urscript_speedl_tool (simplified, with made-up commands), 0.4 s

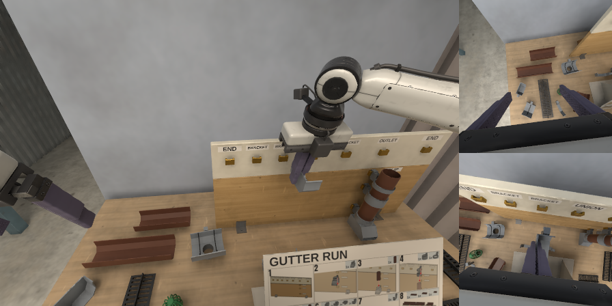R 174 319 373, -1 98 21, 100 -1 10, 2. L -313 267 197, -4 94 34, 99 0 11, 128. Base. Camera 658, 0 54 84, 100 0 0

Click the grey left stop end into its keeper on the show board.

right: speedl(in_tool([0.039, -0.254, -0.050, 0.00, 0.00, 0.00]), a=5)
right: rq_move(254)
left: speedl(in_tool([0.000, 0.000, 0.000, 0.00, 0.00, 0.00]), a=5)
left: rq_move(0)
set_base([0.000, 0.000, 0.000])
